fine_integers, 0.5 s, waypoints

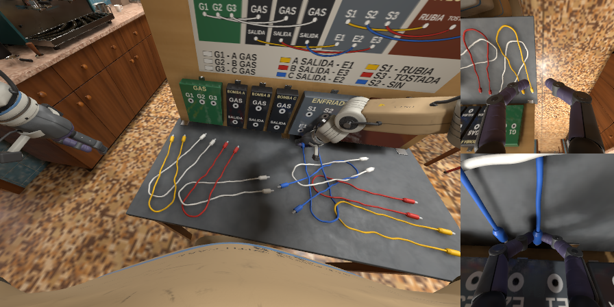R 536 -337 18, 45 -8 -89, 16 99 0, 9, tips 0 -13 145, 0 13 146. L 339 363 244, 20 -4 -98, 17 99 0, 27, tips 0 22 146, 0 -22 147. Base. Head 0 54. Camera 93 1 568, 58 0 -81, 0 -100 0
53618,-33732,1769,2174,26605,-561,933,0,-1257,14541,0,1336,14593,33905,36292,24388,2528,29269,-299,2696,0,2189,14596,0,-2167,14664,0,0,0,-13,9435

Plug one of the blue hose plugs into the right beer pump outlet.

50622,-30728,7769,2191,26597,-535,0,0,525,13750,0,-1356,13298,33827,36241,24358,2527,29263,-297,2702,0,2259,14569,0,-2125,14598,4,-1,-1,-24,9422
